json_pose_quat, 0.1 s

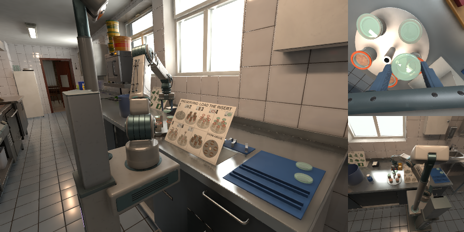R 460 363 175, -1 0 -100, 76 -66 0, 57. Base. Camera -233 -610 429, 59 76 -25, 78 -62 -3
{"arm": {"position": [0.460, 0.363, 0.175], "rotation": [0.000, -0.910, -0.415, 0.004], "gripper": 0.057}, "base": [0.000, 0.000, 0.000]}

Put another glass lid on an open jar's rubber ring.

{"arm": {"position": [0.409, 0.405, 0.167], "rotation": [0.000, -0.897, -0.443, 0.004], "gripper": 0.047}}
